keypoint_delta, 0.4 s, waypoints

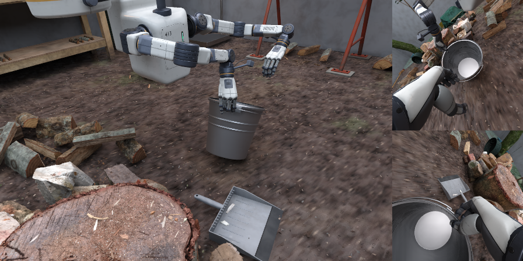R 117 535 980, -2 99 17, 2 17 -99, 0, tips 22 41 124, 22 58 122, 4 50 113, -11 45 115, -27 82 109. L 350 490 1265, -8 99 -7, 68 11 72, 60, tips 14 -9 124, 21 -84 125, 4 -85 126, -12 -85 122, -28 -87 109. Camera 849, -4 55 84, 100 7 0

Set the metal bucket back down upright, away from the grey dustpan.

R493523493505496513504498513t499533482i499485493m503489492l500500500 L500500500t500500500i500500500r500500500l500500500
